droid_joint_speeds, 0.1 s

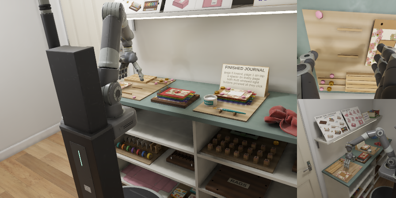R joints -11 21 23 100 -29 72 -72, 523 259 930, 0 0 -100, 1 100 0, 150, tips 0 -88 176, 30 85 178, 0 85 178, -30 86 178. Torso joints 632. Base. Camera -722 -909 1435, 71 60 -37, 61 -79 -11

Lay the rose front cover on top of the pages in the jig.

[-0.49, 0.40, 0.03, -0.48, -0.22, 0.14, 0.48, 0.01, 0.000, 0.000, 0.000, 0.000, 0.000, 0.000, 0.000, 0.000, 0.000, 0.000, 0.000, 0.000, 0.000, 0.000, 0.000, 0.00]
